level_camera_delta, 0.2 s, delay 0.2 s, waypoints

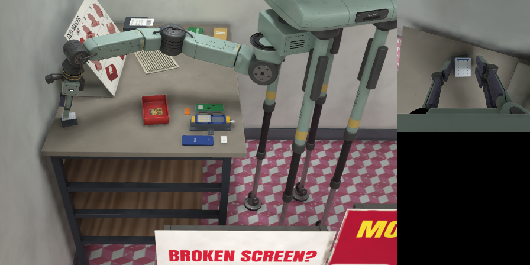R -477 971 1282, -31 95 0, -25 -8 97, 51. Base. Camera 1034, 1 64 76, 100 -1 0

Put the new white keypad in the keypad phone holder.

R500517501500501502497 B500500500
